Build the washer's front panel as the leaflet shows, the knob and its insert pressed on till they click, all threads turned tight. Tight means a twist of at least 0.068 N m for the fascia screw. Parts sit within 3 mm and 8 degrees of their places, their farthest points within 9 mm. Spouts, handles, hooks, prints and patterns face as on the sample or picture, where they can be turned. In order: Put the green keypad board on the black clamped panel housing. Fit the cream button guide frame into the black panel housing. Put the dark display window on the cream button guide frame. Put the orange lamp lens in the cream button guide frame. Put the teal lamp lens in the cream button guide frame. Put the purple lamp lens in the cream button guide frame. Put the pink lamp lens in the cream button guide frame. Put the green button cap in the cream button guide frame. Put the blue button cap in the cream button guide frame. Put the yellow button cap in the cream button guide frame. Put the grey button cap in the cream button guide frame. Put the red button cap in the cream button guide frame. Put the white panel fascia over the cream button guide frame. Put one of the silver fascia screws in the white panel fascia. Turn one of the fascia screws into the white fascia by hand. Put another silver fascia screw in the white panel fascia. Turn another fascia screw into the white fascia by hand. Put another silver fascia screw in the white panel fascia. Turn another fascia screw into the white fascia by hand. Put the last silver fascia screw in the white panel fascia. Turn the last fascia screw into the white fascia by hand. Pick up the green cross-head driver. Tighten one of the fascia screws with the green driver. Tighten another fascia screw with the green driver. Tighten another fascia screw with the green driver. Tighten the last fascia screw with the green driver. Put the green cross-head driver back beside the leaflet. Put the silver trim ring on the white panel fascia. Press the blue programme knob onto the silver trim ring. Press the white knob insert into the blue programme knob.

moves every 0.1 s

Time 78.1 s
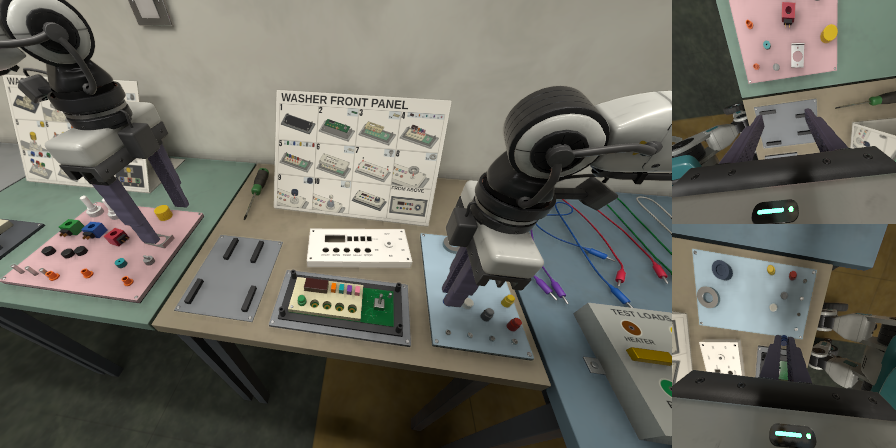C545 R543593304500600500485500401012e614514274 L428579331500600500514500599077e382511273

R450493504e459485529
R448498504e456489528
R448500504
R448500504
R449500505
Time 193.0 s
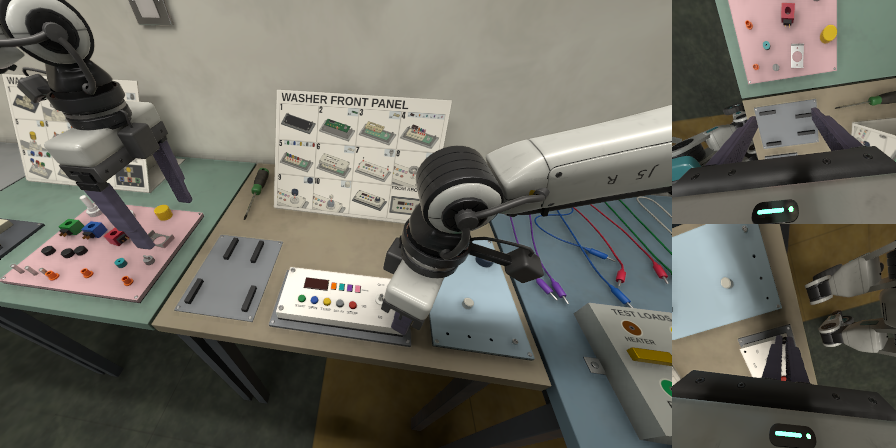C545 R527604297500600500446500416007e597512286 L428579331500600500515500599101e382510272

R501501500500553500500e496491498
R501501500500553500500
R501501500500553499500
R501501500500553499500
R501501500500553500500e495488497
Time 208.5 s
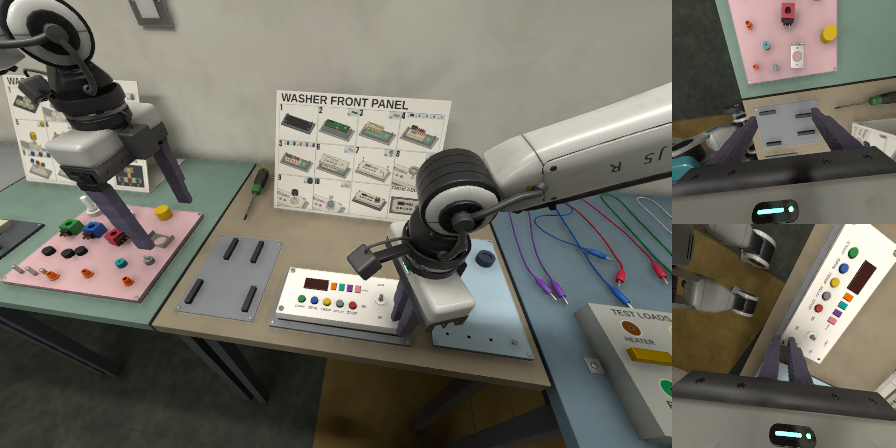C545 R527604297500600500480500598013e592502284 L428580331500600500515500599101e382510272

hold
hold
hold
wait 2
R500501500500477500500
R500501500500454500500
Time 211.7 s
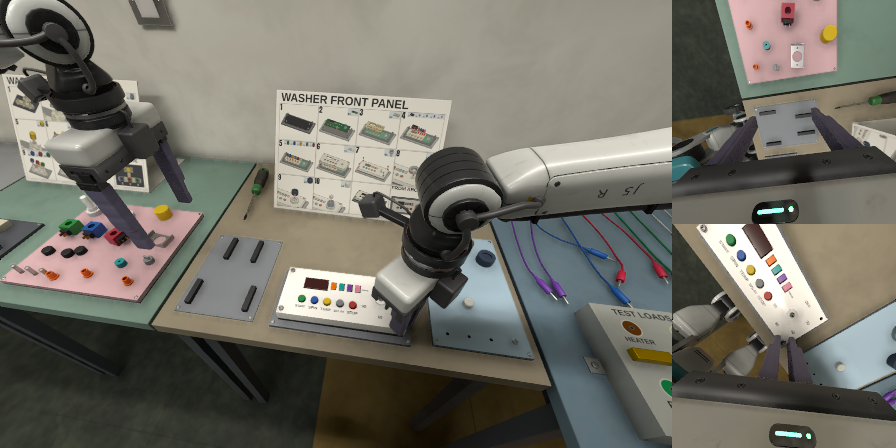C545 R527604297500600500570500571014e600522287 L428579331500600500515500599101e382510272

R500500500500450500500
R500500500500468500500
hold
hold
R500500500501500500487
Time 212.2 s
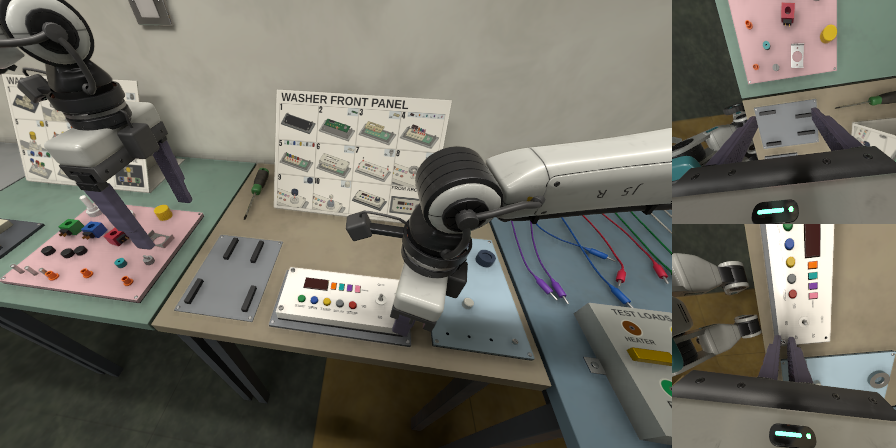C545 R527604297500600500538500592014e600522287 L428579331500600500515500599101e382510272

hold
hold
hold
hold
hold
R500500501500523500500
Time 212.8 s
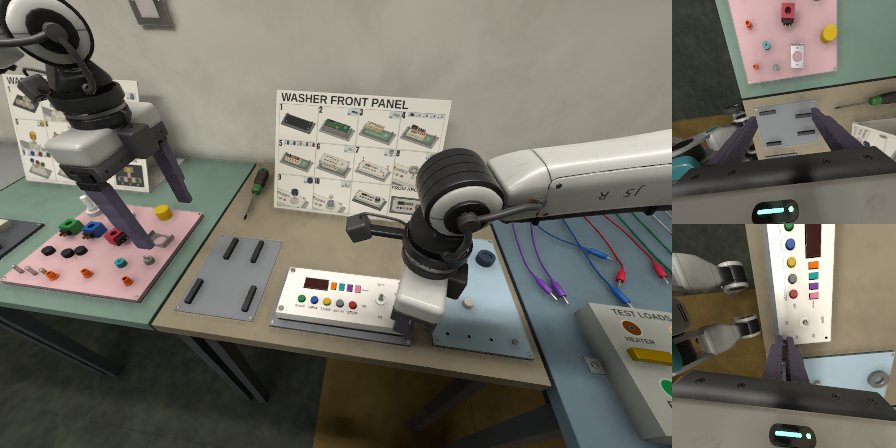C545 R527604297500600500542500591007e600522287 L428579331500600500515500599101e382510272

R500500501500546500500
R500500501500554500500e498495500
R500500501500554500500
R500500501500555500500
R501500501500555500500e498494499
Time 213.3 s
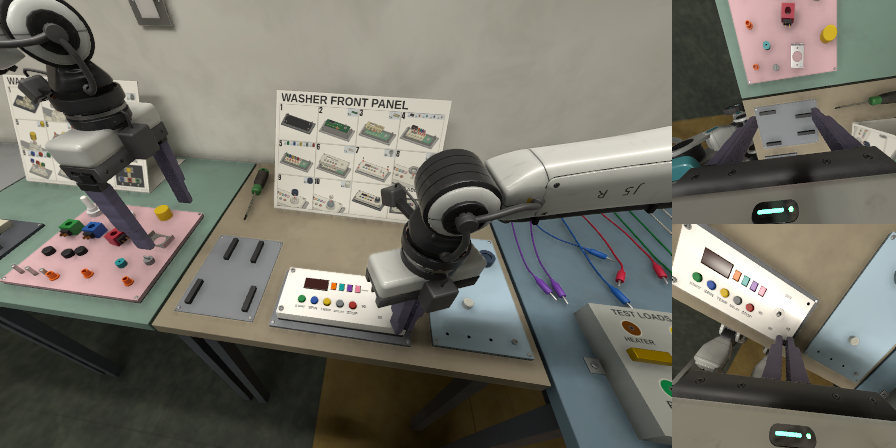C545 R527604297500600500599500514007e599521287 L428579331500600500515500599101e382510272

R501500501500555500500
R501500501500555500500
R501500501500555500500e498493499
R501500501500555499500
R502500501500555499500
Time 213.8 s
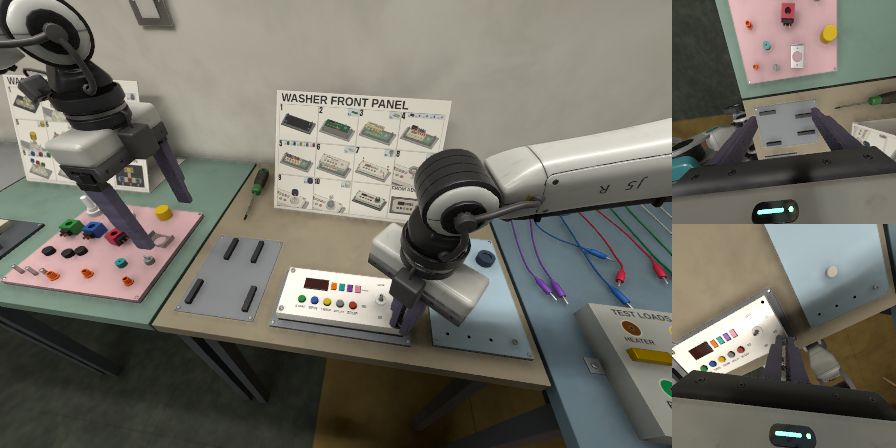C545 R526604297500600500564500423007e598517287 L428579331500600500515500599101e382510272

R502500501500555500500
R502500501500555500500e498492498
R502500501500555500500
R502500501500555499500
R502500500500555499500
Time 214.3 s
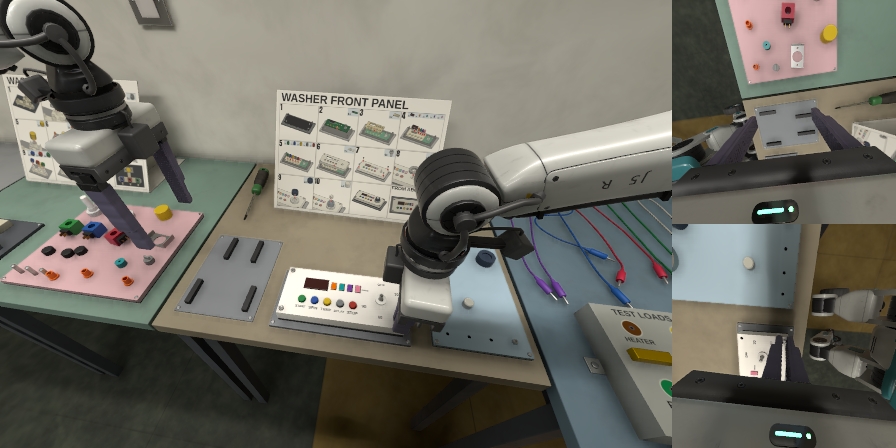C545 R526604297500600500469500405007e597514286 L428579331500600500515500599101e382510272

R502500500500555500500e498492498
R502500500500555500500
R502500500500555500500
R502500500500555500500e495492498
R502500500500555500500
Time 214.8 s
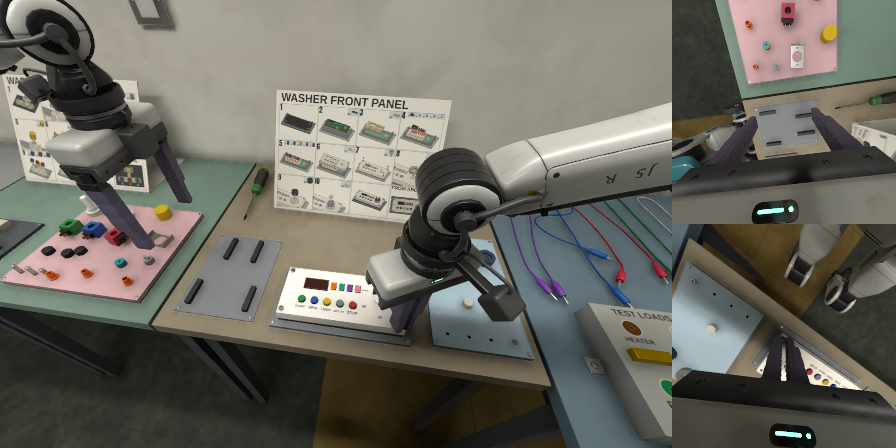C545 R527604297500600500403500477008e596510286 L428579331500600500515500599101e382510272

R501500500500555500500
R501501499500555499500e495491499
R501501499500555500500
R501501499500554500500e495489497
R501501500500554500500
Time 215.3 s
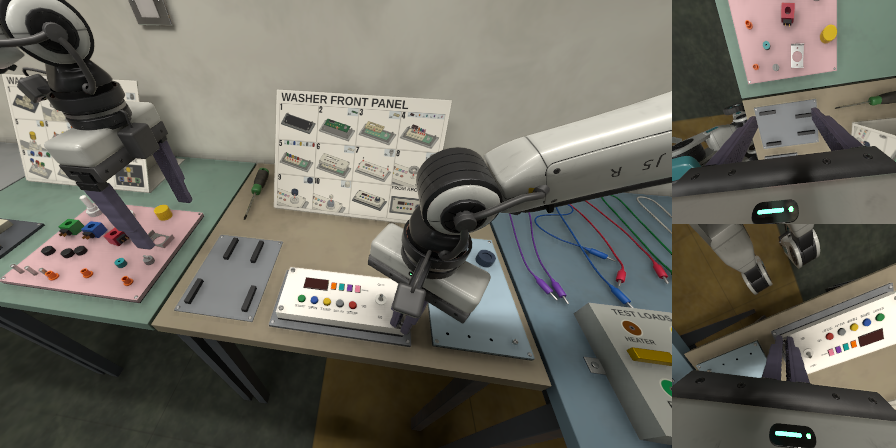C545 R527604297500600500430500571008e594505284 L428579331500600500515500599101e382510272

R500501500500554500500
R500501500500550500500
R500501500500532500500
hold
hold
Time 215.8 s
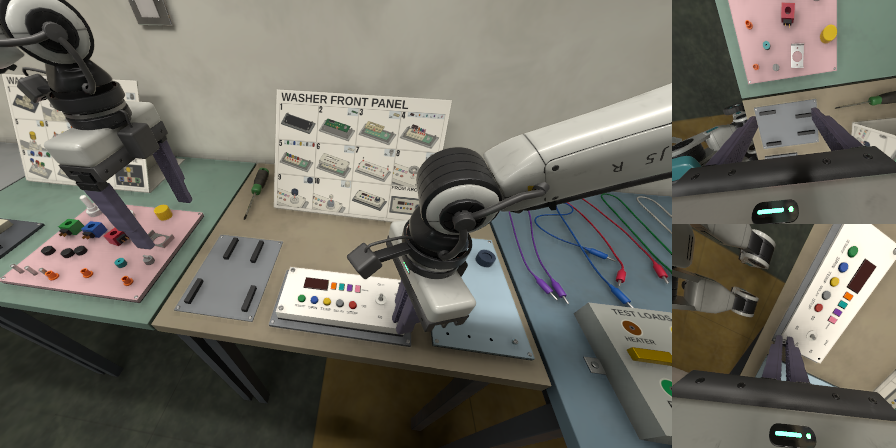C545 R527604297500600500481500598008e592502284 L428579331500600500515500599101e382510272

hold
R500501500500500500510
R500501500500500500506
hold
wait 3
R500497500
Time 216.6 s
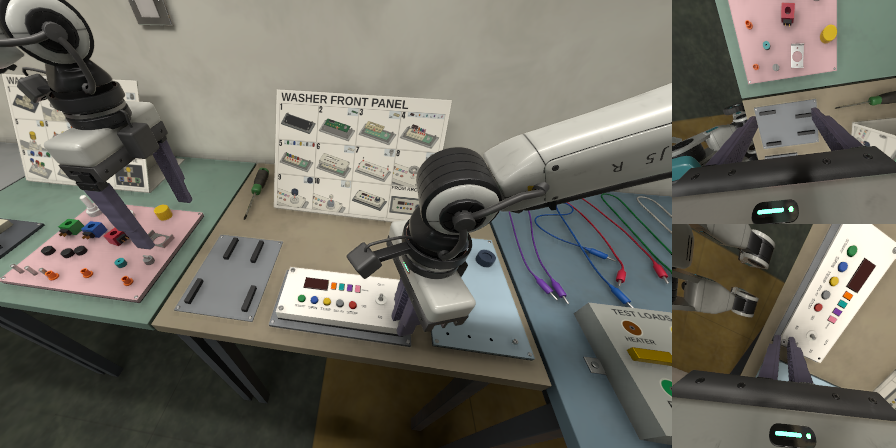C545 R527604297500600500481500598014e592502284 L428579331500600500515500599101e382510272

R501490500
R506484500500494500503
R514483498500486500500
R520487498500477500500e523499485
R521493498500468500500e523504487
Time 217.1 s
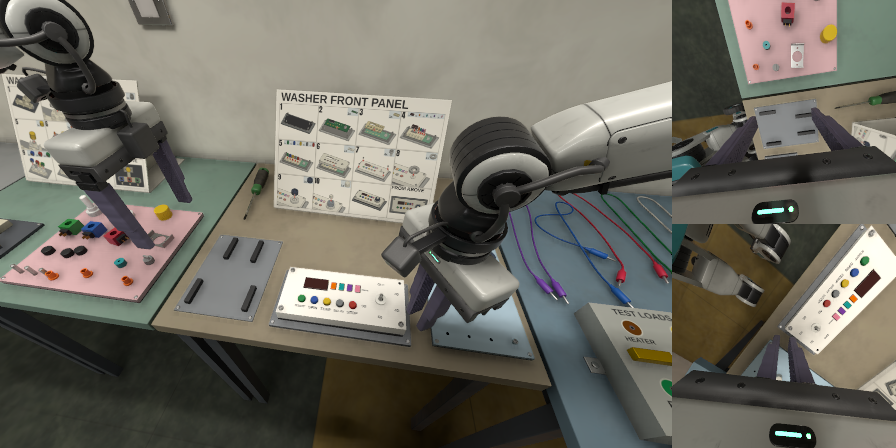C545 R532597297500600500462500593017e599501278 L428579331500600500515500599101e382510272

R522497498500462500500e524509488
R524499498500461500500e525511486
R526500497500461499500
R527500497500460499500
R528500498500460500500
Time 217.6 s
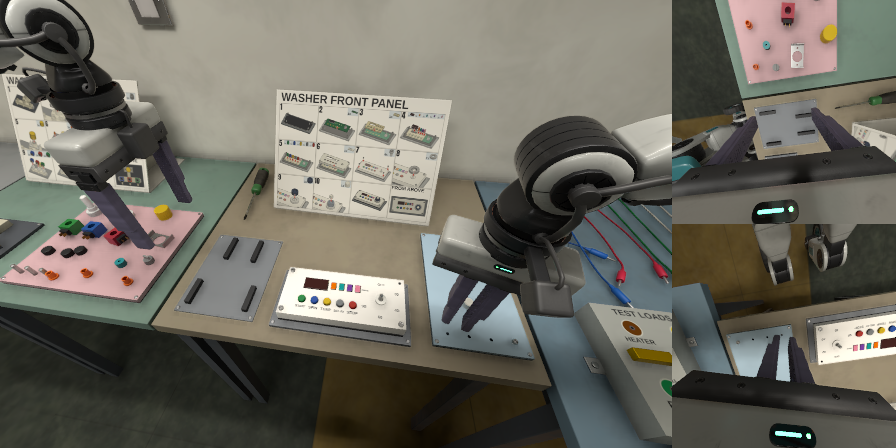C545 R547596295500600500407500537017e613507270 L428579331500600500515500599101e382510272

R528500498500461500500
R528500497500461499500
R527500497500461499500e519511478
R526501498500460499500e518510478
R525501498500460499500e516512479
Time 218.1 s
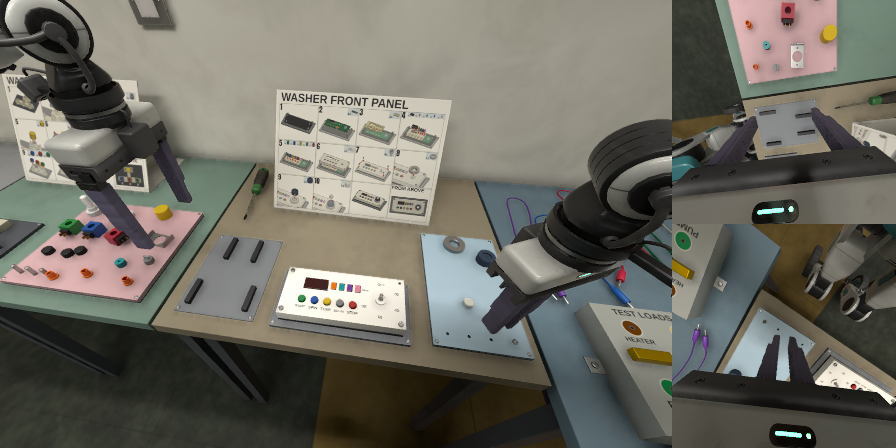C545 R562597294500600501406500465017e625515258 L428579331500600500515500599101e382510272

R523503498500461500500e513513481
R520505498500462500500
R517509498500469499500
R517514498500482499500
R513516498499492500500
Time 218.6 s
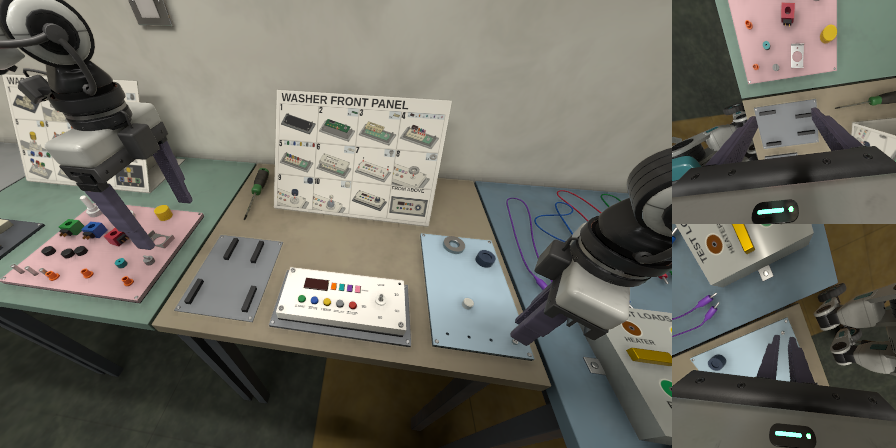C545 R572602293500600500437500423017e632522249 L428580331500600500515500599101e382510272

R507514499
R502510500
hold
hold
hold
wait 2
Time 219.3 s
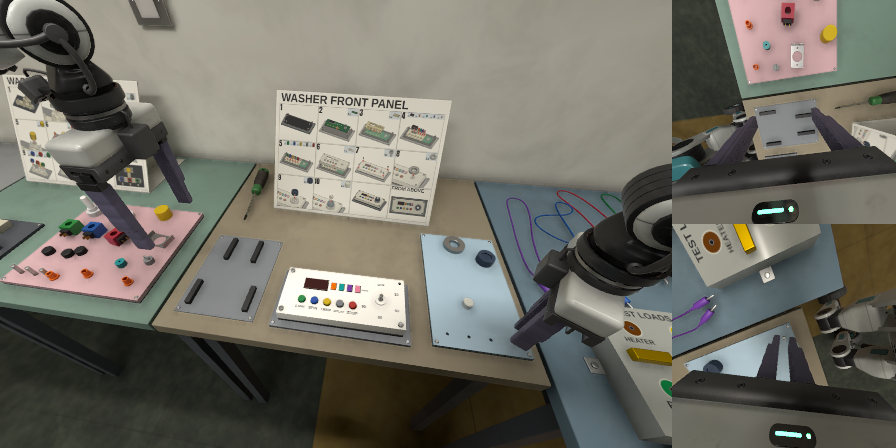C545 R573605292500600500438500422017e632524248 L428580331500600500515500599101e382510272

R500505500
R500511500
R500513500
R500510500e500507502
R500506500e501505500
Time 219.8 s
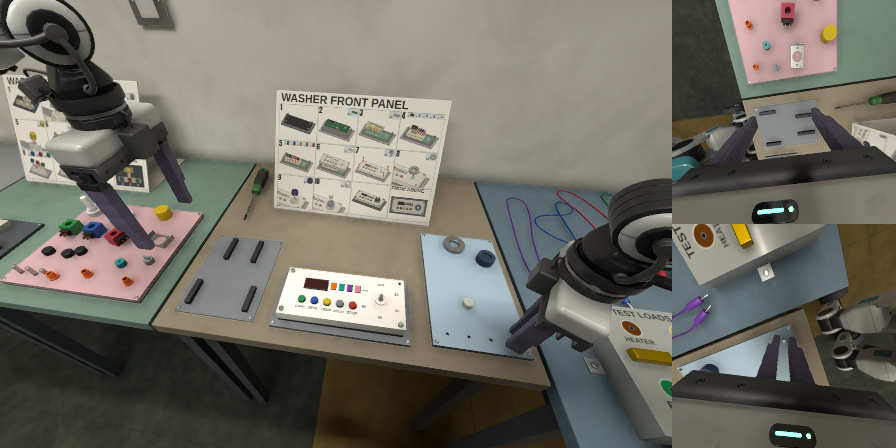C545 R573610292500600500438500422017e632526249 L428579331500600500515500599101e382510272

Re500503500
hold
R500500500500500499484
hold
hold
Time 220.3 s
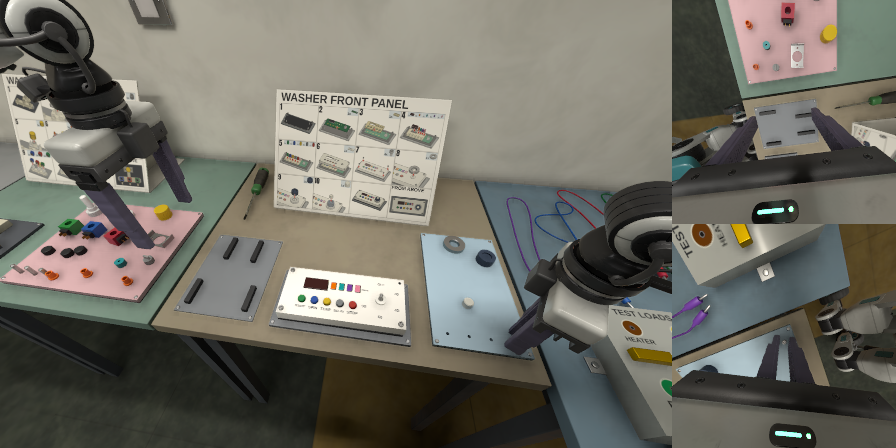C545 R573610293501600500438500422017e632526249 L428579331500600500515500599101e382510272

hold
hold
hold
hold
hold
R500493500
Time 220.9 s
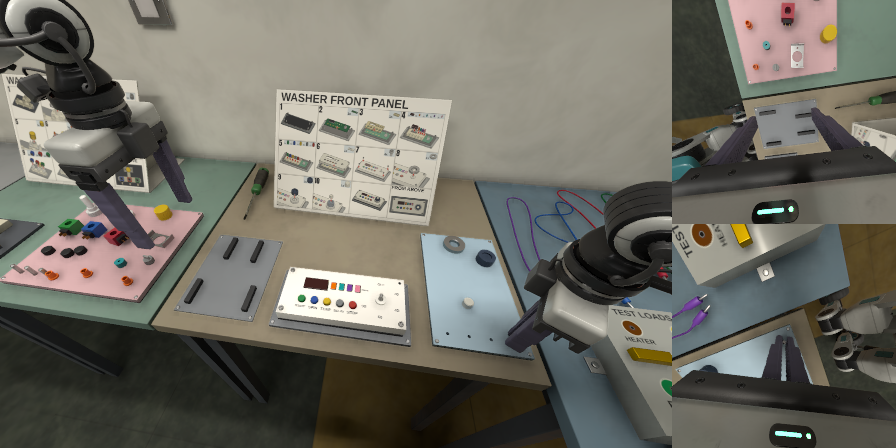C545 R573610292501600500438500422008e632526249 L428579331500600500515500599101e382510272

R499485500
R495473502
R492465504500498500500
R489471505500486500500
R486484506500474500500
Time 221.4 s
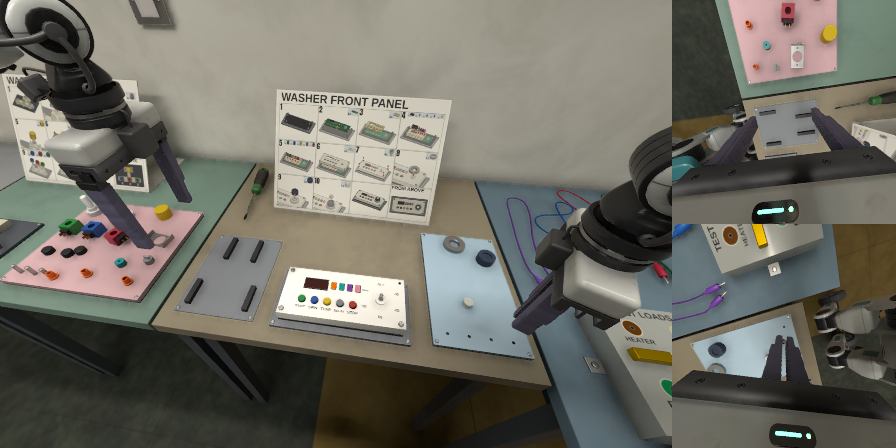C545 R570597294500600500445501417008e631522251 L428579331500600500515500599101e382510272

R486492507500467500500e491490515
R486496507500464500500e490490515
R484497507500463501500
R483498508500463501500
R482499509500463500500
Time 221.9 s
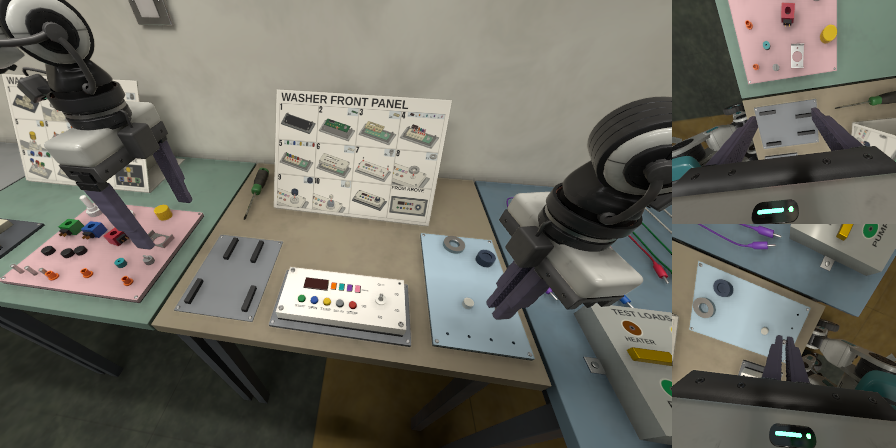C545 R561594298500600500515500401008e626518259 L428579331500600500515500599101e382510272

R481500509500463500500
R480501509500463500500e485495520
R480501509500463500500e485495519
R481500509500463500500e485498518
R481500508500463501500e486500516
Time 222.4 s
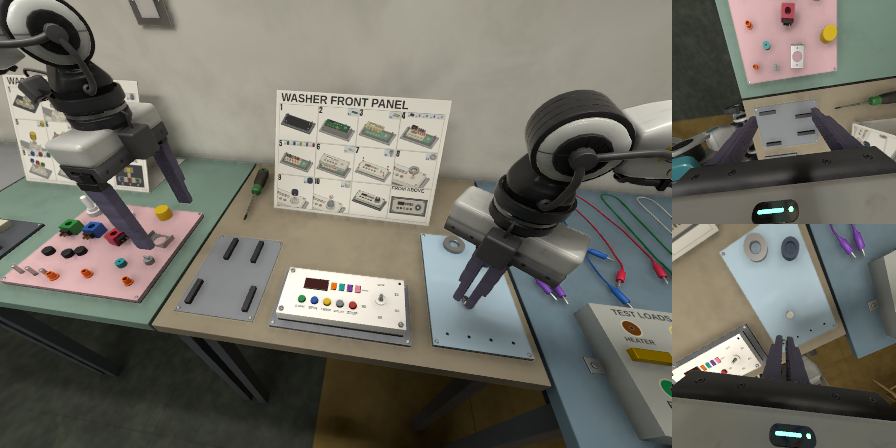C545 R551594303501600500571500429008e618516270 L428580331500600500515500599101e382510272

R481500509500463501500
R481500509500464500500
R480500509501463500500
R480500509501463500500
R481500509500463500500e483500514
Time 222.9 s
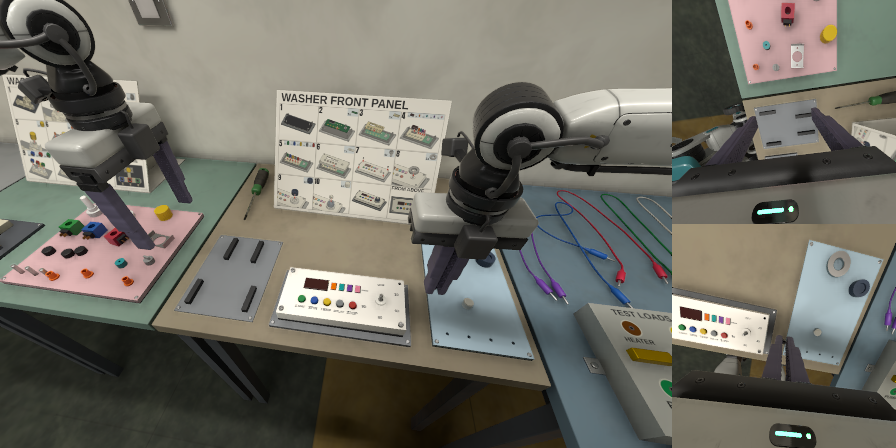C545 R539594308500600500600500498008e609518279 L428580331500600500515500599101e382510272

R483501508500463500500e484500512
R484501508500463500500e486502511
R485501507500463500500e487504511
R487502506500464500500e489504509
R488503505501468500500
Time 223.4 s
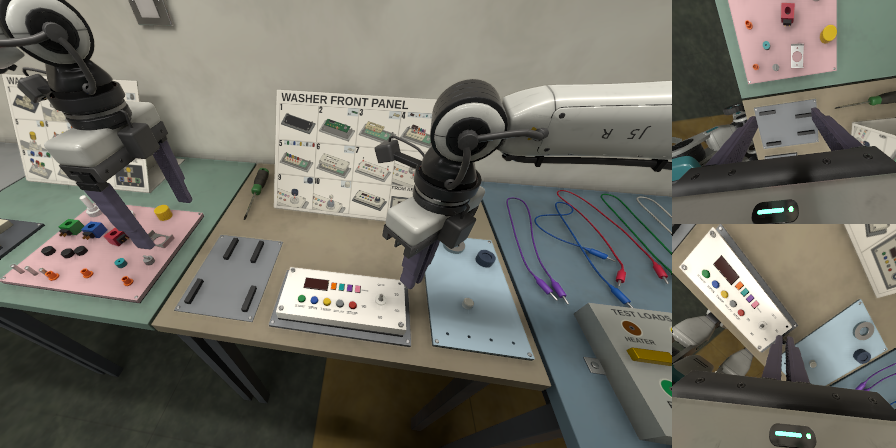C545 R531595312501600500578500562008e601518286 L428579331500600500515500599101e382510272

R487507506501478501500
R486512506500489500500
R491513504500496500500
R497510502
R500506500
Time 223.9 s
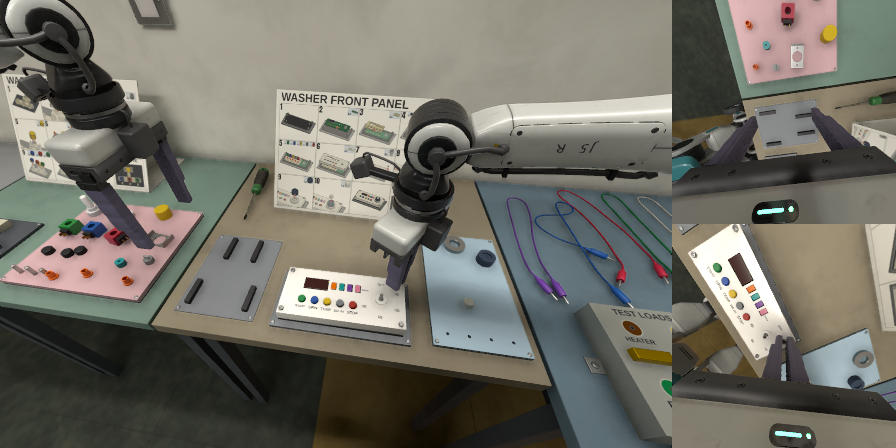C545 R526600314500600500568500574008e597522289 L428579331500600500515500599101e382510272

hold
hold
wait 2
R502500501
R503500502
R504501503
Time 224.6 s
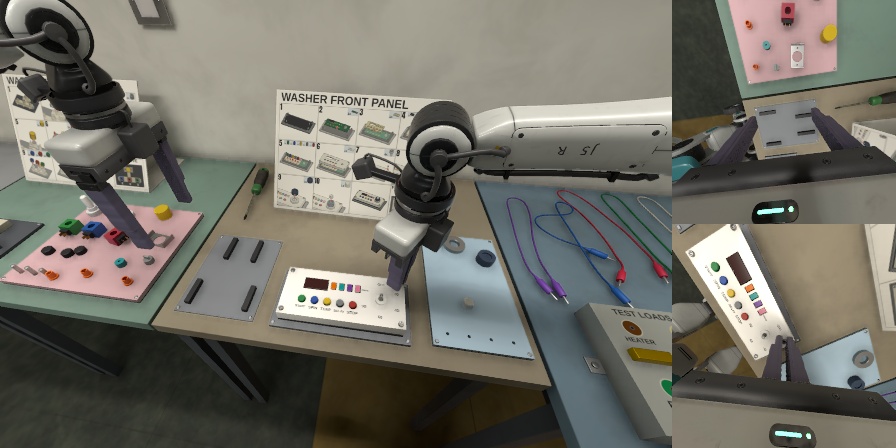C545 R527600314500600501568500574008e597522289 L428579331500600500515500599101e382510272

R505502503
R505502503
R504502503
R503503503
R502504502
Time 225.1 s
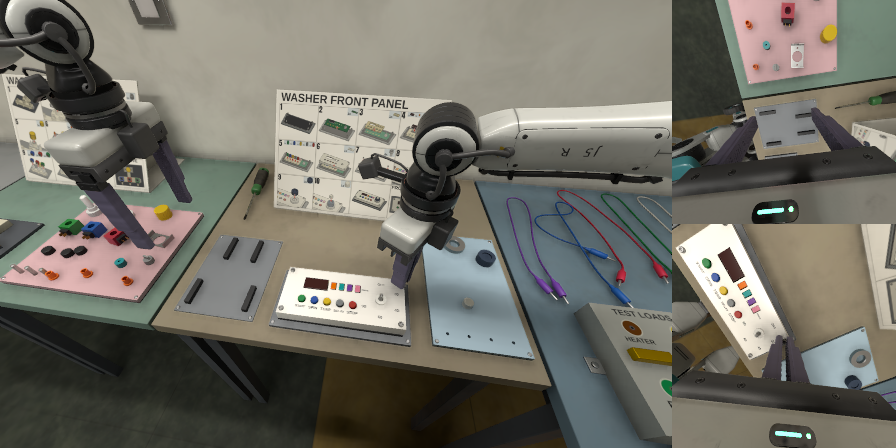C545 R529602316500600501568500574008e598523288 L428579331500600500515500599101e382510272

R501505501
R500505500
R500504500
R500502500
hold
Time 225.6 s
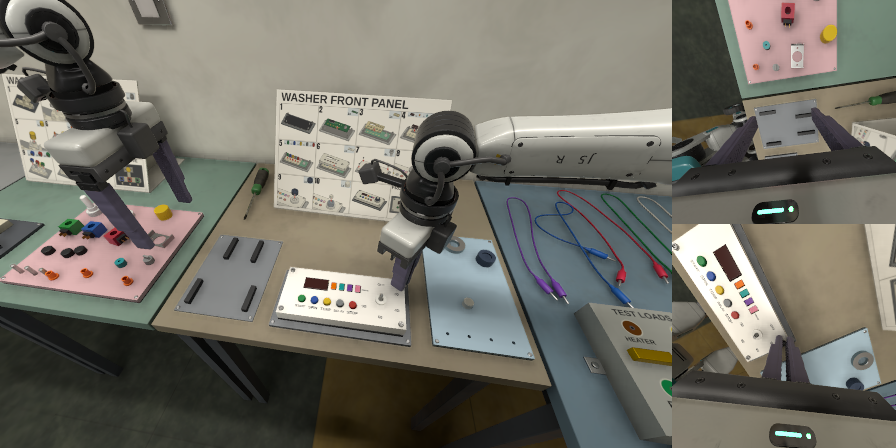C545 R530604316500600500568500574008e599524289 L428579331500600500515500599101e382510272

hold
R500500500500522500500
R500500500500544500500e498494500
R500500500500552500500
R501501501500553500500
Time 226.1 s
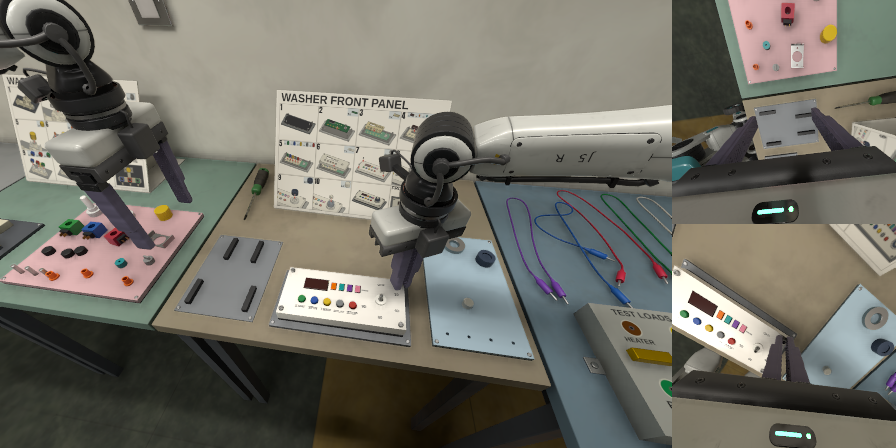C545 R529604316500600500595500530008e598523289 L428579331500600500515500599101e382510272

R501501501500553500500
R501501501500553500500e499494499
R501501501500553500500
R501501501500553500500
R501501501500553500500e499494499
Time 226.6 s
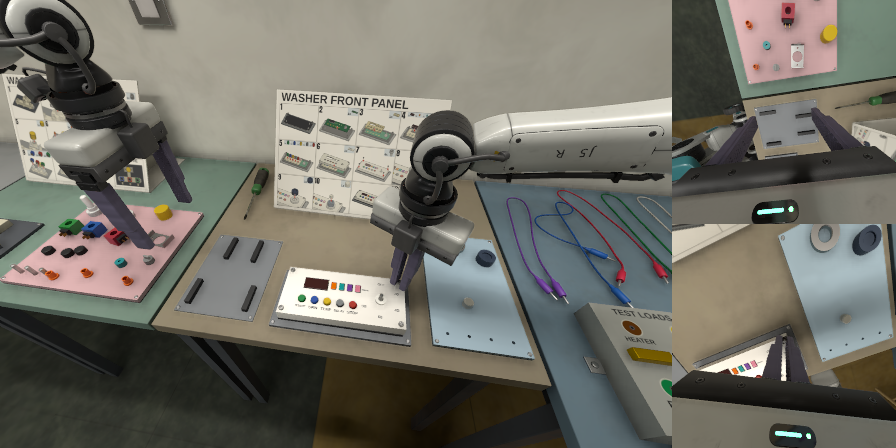C545 R529604316500600500570500429008e597520288 L428579331500600500515500599101e382510272

R501501500500553500500
R501501500500553500500
R501501500500553500500
R501501500500553499500e498492499
R501501500500553499500
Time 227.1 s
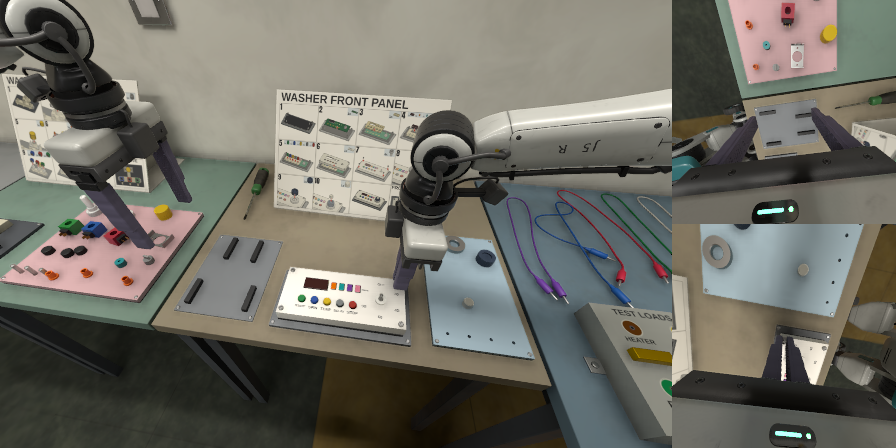C545 R529604316500600500488500401008e596517288 L428579331500600500515500599101e382510272

R501501500500554499500
R501501500500553500500
R501501500500553500500e496491499
R501501500500553500500
R501501500500553499500
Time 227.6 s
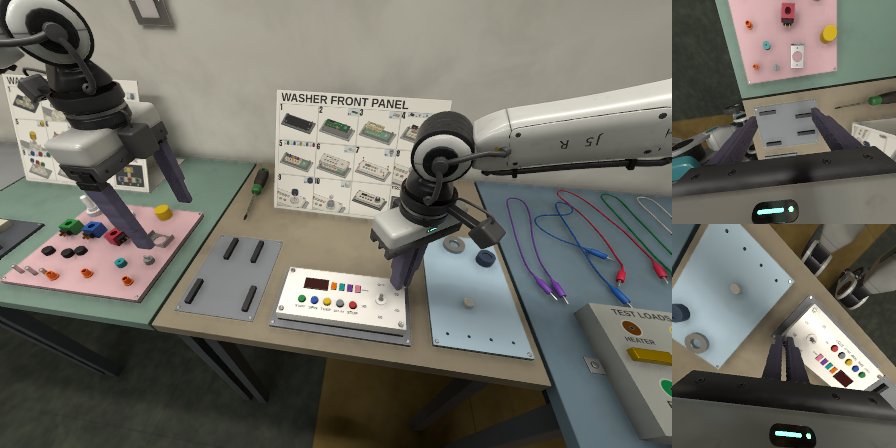C545 R529604316500600500406500466007e595513287 L428579331500600500515500599101e382510272

R501501500500553499500
R501501500500553500500e495491499
R501501500500553500500
R501501500500553500500
R501501500500553500500
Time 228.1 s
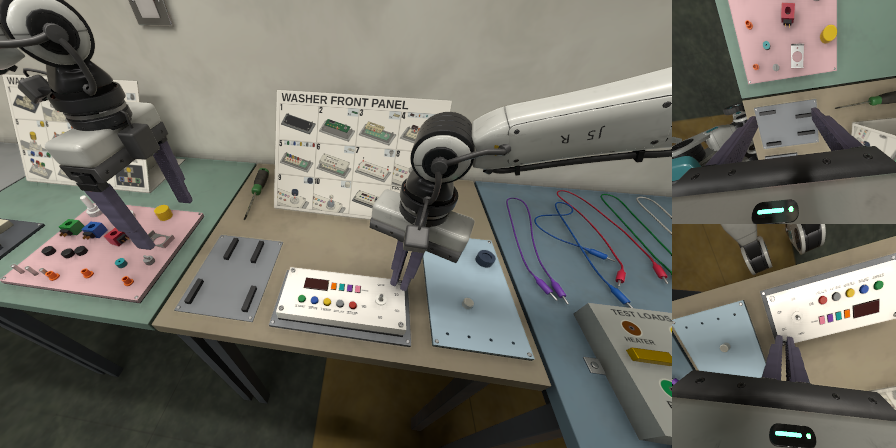C545 R530604316500600500415500552007e593509287 L428580331500600500515500599101e382510272

R501501500500553499500e493489498
R501501500500553499500
R500501500500553500500
R500501500500549500510
R500501500500531500506
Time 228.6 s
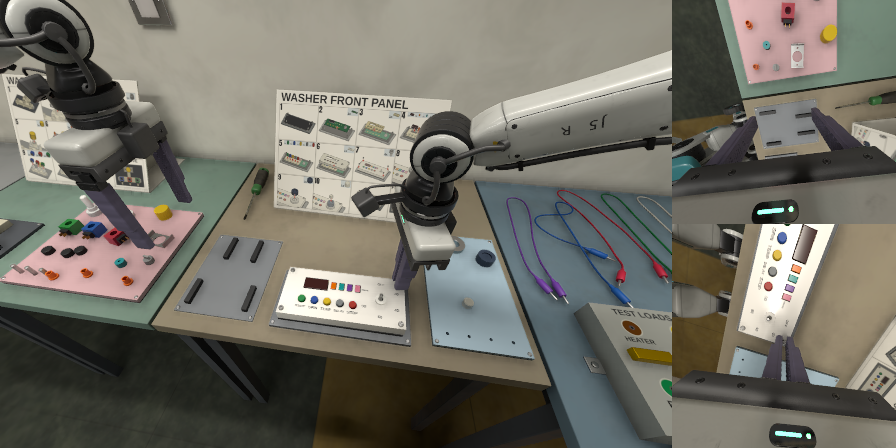C545 R529604316500600500501500600007e590503286 L428579331500600500515500599101e382510272

hold
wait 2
R500500500500500500500
hold
hold
R500500500500477500500
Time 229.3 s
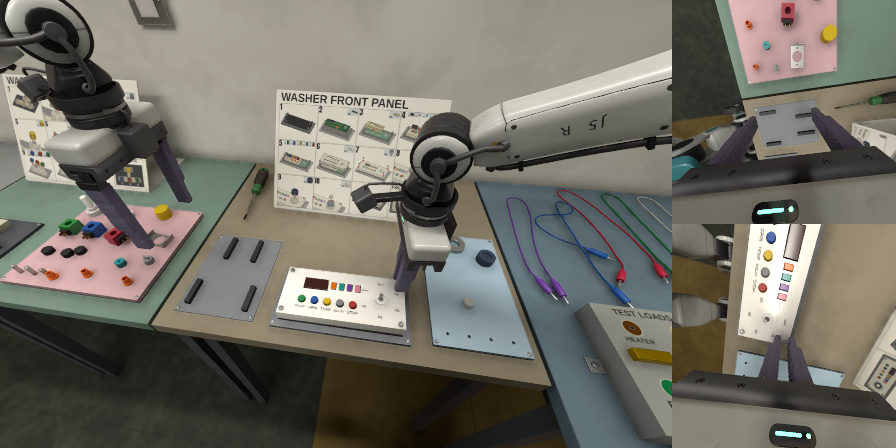C545 R530604316500600500505500600013e590503285 L428579331500600500515500599101e382510272

R500500500500455500500e504507502
R500500500500447500500
R500500500500446500500
R500500501500446500500
R500500501500447500500
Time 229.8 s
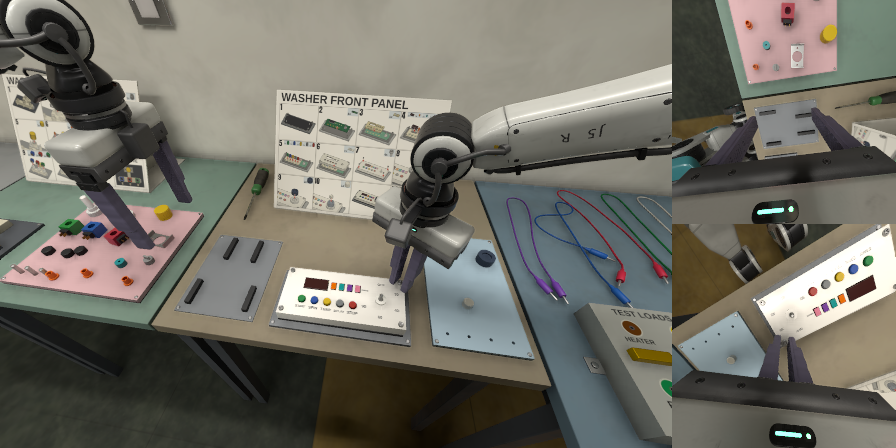C545 R530604316500600500423500563014e593508287 L428579331500600500515500599101e382510272

R500500500500446500500
R499500499500446500500e503507501
R500500500500446500500
R500500500500446500500
R500500500500447500500
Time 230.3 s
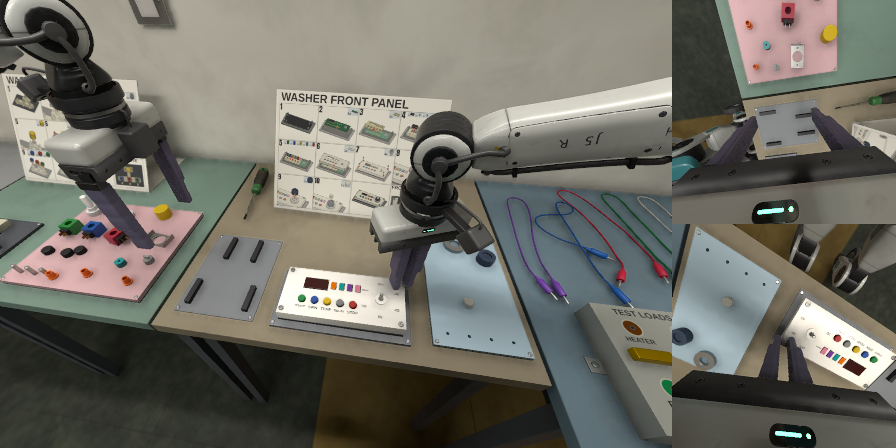C545 R530604316500600500405500468014e595513287 L428579331500600500515500599101e382510272

R500500500500447500500e502505501
R500500500500446500500
R500500500500446500500
R500501500500446500500
R500500500500446500500e501505501
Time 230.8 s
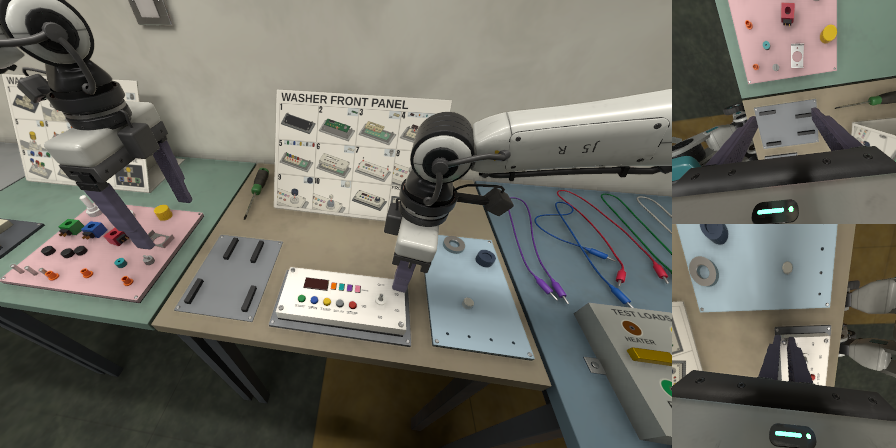C545 R530604316500600500477500403014e596517288 L428579331500600500515500599101e382510272

R500500500500446500500
R500500500500447500500
R500501500500447500500
R500500500500446500500e500505501
R500500500500446500500
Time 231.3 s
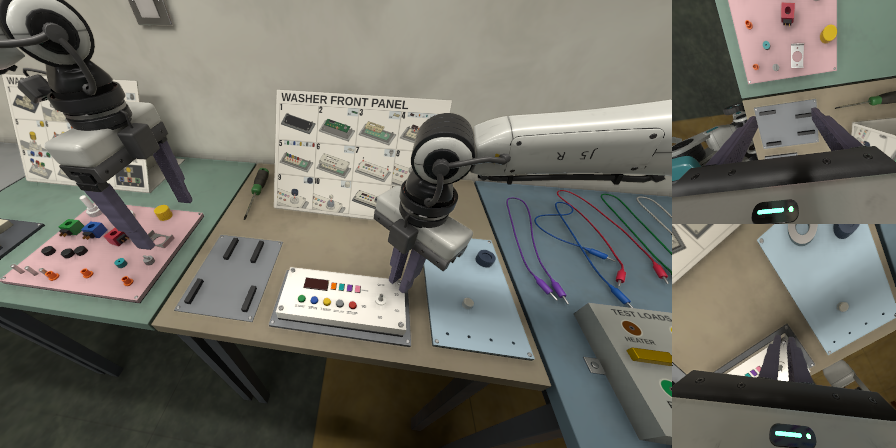C545 R529604316500600500563500422013e598521288 L428579331500600500515500599101e382510272

R500500500500446500500
R500500500500446499500e500503501
R500500500500446499500
R500500500500447500500
R500500500500447500500
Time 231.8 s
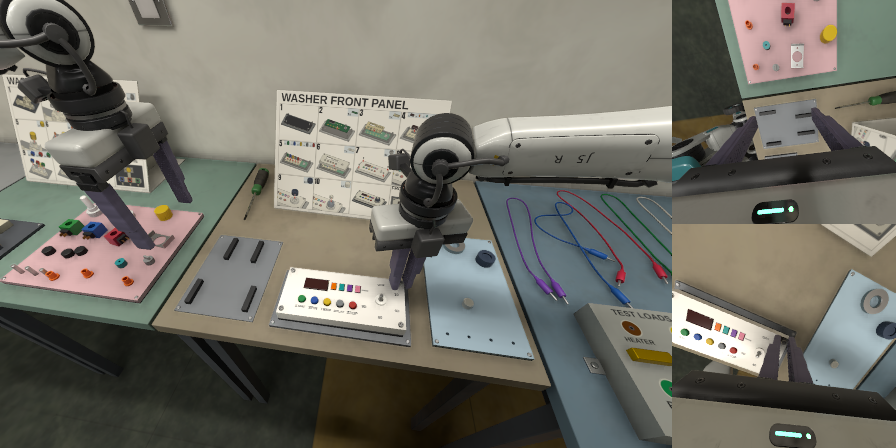C545 R530604316500600500599500512014e598523289 L428579331500600500515500599101e382510272

R500500500500446500500e500502500
R500500500500450500500
R500500500500469500500
R500500500500489500500
hold
